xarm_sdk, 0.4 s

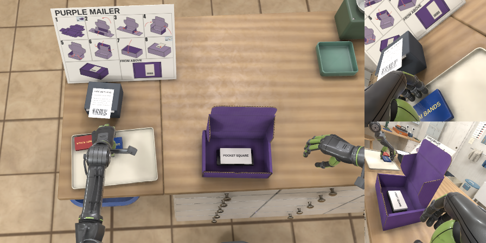R 423 -174 1073, -2 35 -94, 72 65 23, 32, tips 15 24 124, 21 70 125, 4 70 125, -13 71 122, -27 73 110. L 569 481 919, 1 0 -100, -100 -4 -1, 63, tips 14 -8 125, 21 -86 126, 4 -86 125, -12 -86 122, -27 -88 109. Base. Camera 97 266 2286, 37 -3 -93, -7 -100 0
right.set_servo_cartesian([422.7, -174.0, 1073.4, 166.0, -15.3, 135.9])
right.set_gripper_position(280)
right.move_thumb(14.9, 23.6, 124.2)
right.move_index(20.8, 70.3, 125.4)
right.move_middle(4.1, 70.0, 125.4)
right.move_ring(-12.6, 70.9, 121.7)
right.move_little(-27.0, 72.8, 109.7)
left.set_servo_cartesian([568.6, 480.9, 918.8, -179.3, -0.2, -87.9])
left.set_gripper_position(556)
left.move_thumb(14.5, -8.0, 124.6)
left.move_index(21.1, -85.7, 125.8)
left.move_middle(4.2, -85.9, 125.5)
left.move_ring(-12.1, -86.2, 121.6)
left.move_little(-27.4, -88.1, 109.0)
base.move(0.0, 0.0, 0.0)

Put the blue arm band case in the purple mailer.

right.set_servo_cartesian([422.9, -173.7, 1073.4, 165.9, -15.4, 135.9])
right.set_gripper_position(283)
right.move_thumb(15.3, 23.8, 123.8)
right.move_index(20.8, 70.2, 125.4)
right.move_middle(4.4, 70.6, 125.2)
right.move_ring(-12.6, 71.1, 121.9)
right.move_little(-27.1, 72.6, 109.7)
left.set_servo_cartesian([562.9, 480.3, 916.5, -179.2, -0.2, -87.9])
left.set_gripper_position(561)
left.move_thumb(15.0, -8.2, 124.7)
left.move_index(21.8, -86.3, 126.0)
left.move_middle(4.3, -85.4, 126.1)
left.move_ring(-12.1, -86.4, 121.7)
left.move_little(-27.3, -87.7, 109.3)
